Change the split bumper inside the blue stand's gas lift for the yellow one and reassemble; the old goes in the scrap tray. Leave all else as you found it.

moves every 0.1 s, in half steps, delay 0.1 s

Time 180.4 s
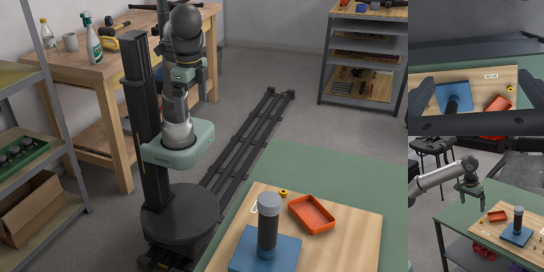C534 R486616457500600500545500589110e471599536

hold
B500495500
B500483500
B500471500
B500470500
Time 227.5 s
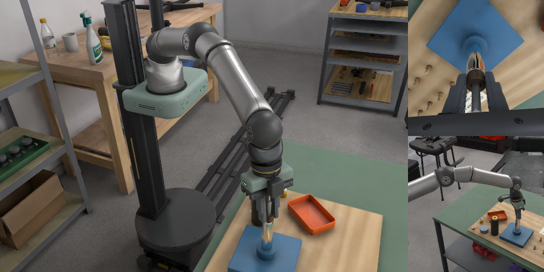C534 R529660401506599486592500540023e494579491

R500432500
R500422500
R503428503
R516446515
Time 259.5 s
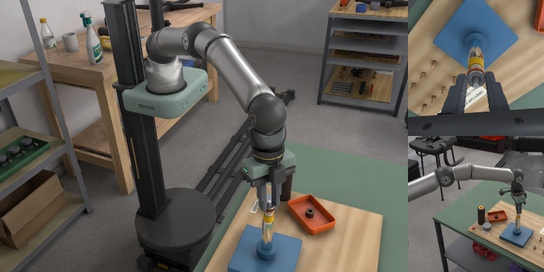C534 R529651401504599489592500540024e493580491

hold
R500502500500500500515
hold
hold
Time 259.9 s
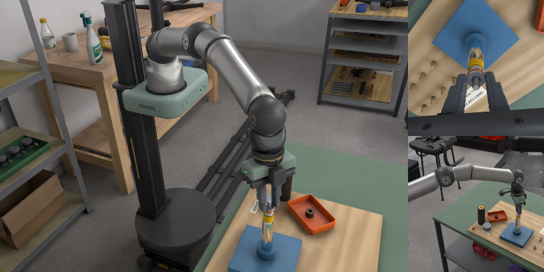C534 R529652401505599489592500540027e493580491

hold
R500484500
R500460500
R504450507
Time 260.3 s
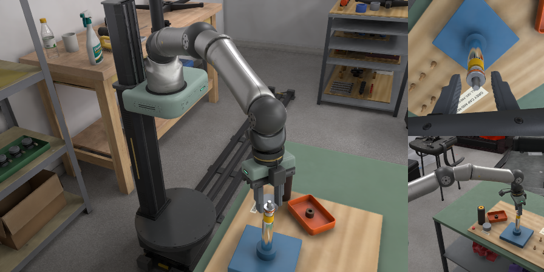C534 R529651401504599489592500540039e493579491

R509460522498500499500
R519474547
R527484572498500499500
R533494587498500499527
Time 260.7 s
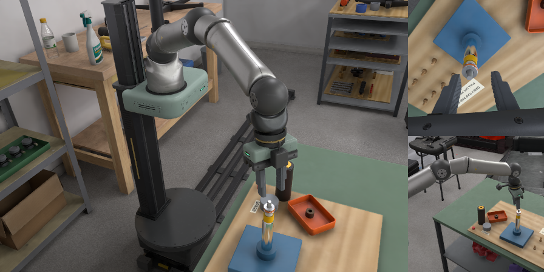C534 R531642406505599488592500540039e494569496

R534500593498500499500
R536508592498500499500
R536514592498500499500
R534518593
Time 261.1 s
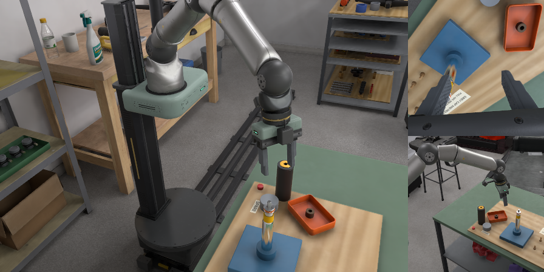C534 R539642426507599485592500540066e497552510

R534524591498500500500
R533534587498500499500
R532542585498500499500
R528550574
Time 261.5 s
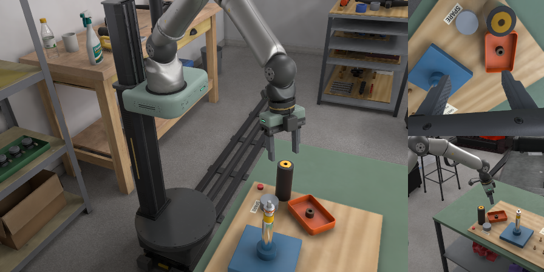C534 R547648446508598483592500540066e501544521

R523560556498500499500
R515558536498500499500
R507544519498500499500
R501526506
